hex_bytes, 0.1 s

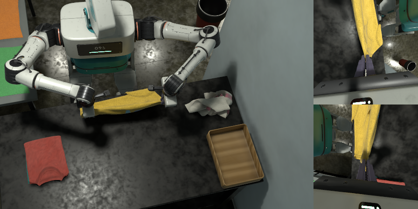R -182 1713 770, -3 98 18, 18 19 -97, 4. L 160 1713 830, -7 98 17, -17 -18 97, 5. Base. Camera 1882, 7 90 43, 100 -7 0

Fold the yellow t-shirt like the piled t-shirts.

7FE89F841800800800F3980276283B8027EF80CF33800800800
